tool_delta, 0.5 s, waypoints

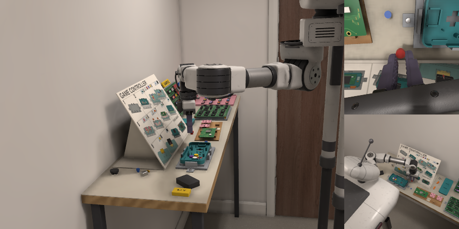R 47 412 1350, 0 100 0, -2 0 -100, 14. Base. Camera 483, -1 25 97, 100 6 0

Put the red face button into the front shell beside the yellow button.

R512584488500500430498 B500500500
